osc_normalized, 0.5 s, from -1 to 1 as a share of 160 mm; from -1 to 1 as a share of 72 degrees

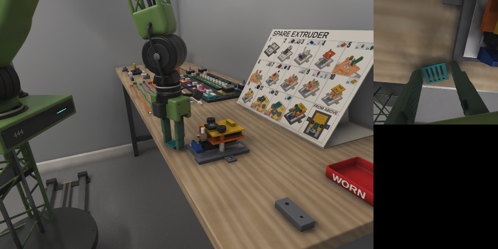R 671 -53 6, 0 0 -100, 78 -62 0, 46. Base. Camera 846 -644 317, -21 90 -38, 98 20 -7

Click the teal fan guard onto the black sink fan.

[-0.004, 0.003, -0.003, 0.000, 0.000, 0.000, 0.42, 0.000, 0.000, 0.000]
